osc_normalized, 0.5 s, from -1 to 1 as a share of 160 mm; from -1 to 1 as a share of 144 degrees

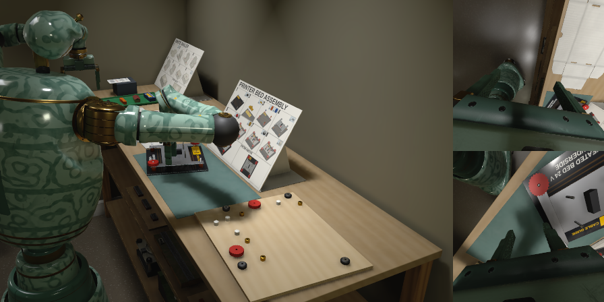R 402 -195 83, 0 1 -100, 91 42 1, 58. L 463 286 239, 0 0 -100, 78 -62 0, 110. Base. Camera -659 -1074 720, 78 48 -41, 53 -85 1

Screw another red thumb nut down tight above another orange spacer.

[-0.122, -0.654, 0.000, 0.000, 0.000, 0.143, -0.06, 0.000, 0.000, 0.000, 0.000, 0.000, 0.000, -1.00, 0.000, 0.000, 0.000]
